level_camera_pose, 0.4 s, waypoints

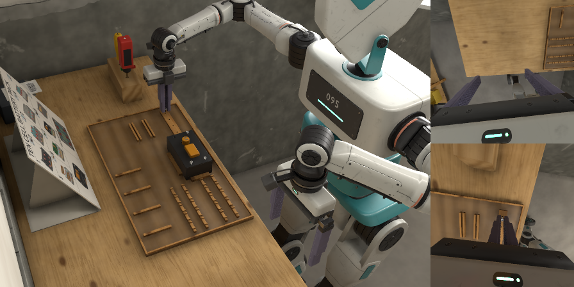R -117 1108 1398, 0 100 0, 90 1 44, 8. L 208 893 703, 0 100 0, -50 0 86, 128. Base. Camera 1154, 3 67 74, 100 -5 0
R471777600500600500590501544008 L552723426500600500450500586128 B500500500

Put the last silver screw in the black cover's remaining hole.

R478765572500600499590501544006
